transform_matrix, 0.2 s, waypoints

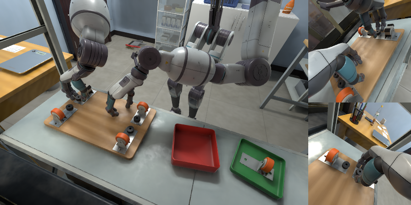R 826 -166 758, 1 2 -100, 33 -94 -2, 30, tips 22 32 153, 34 82 154, 9 83 154. L 731 16 747, 1 -1 -100, -98 20 -1, 40, tips 21 -30 152, 33 -89 154, 9 -92 154. Base. Camera 1033 414 1253, -58 -43 -69, -65 76 7
right matrix: 0.943 0.332 0.006 0.826 0.332 -0.943 0.024 -0.166 0.013 -0.021 -1.000 0.758; gripper: 0.030; thumb: 0.022 0.032 0.153; index: 0.034 0.082 0.154; middle: 0.009 0.083 0.154
left matrix: -0.202 -0.979 0.007 0.731 -0.979 0.202 -0.011 0.016 0.009 -0.009 -1.000 0.747; gripper: 0.040; thumb: 0.021 -0.030 0.152; index: 0.033 -0.089 0.154; middle: 0.009 -0.092 0.154
base: 0.000 0.000 0.000

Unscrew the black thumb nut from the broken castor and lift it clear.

right matrix: 0.991 -0.131 -0.004 0.825 -0.131 -0.991 0.000 -0.166 -0.004 0.000 -1.000 0.755; gripper: 0.022; thumb: 0.021 0.037 0.153; index: 0.034 0.079 0.154; middle: 0.009 0.079 0.154
left matrix: -0.196 -0.980 0.005 0.729 -0.981 0.196 0.000 0.017 -0.001 -0.005 -1.000 0.737; gripper: 0.046; thumb: 0.021 -0.025 0.153; index: 0.033 -0.092 0.155; middle: 0.009 -0.091 0.155
